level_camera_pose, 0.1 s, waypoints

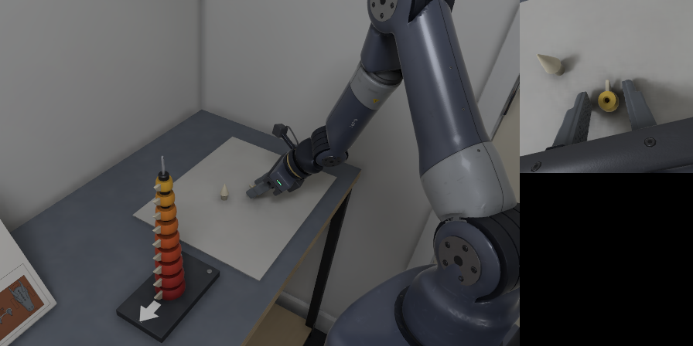R 46 643 801, -61 75 26, 41 2 91, 37. Base. Camera 661, 5 60 80, 100 -8 0
R511661450439575526541502591037 B500500500

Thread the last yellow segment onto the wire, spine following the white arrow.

R511661450439575526540502591000 B500501500
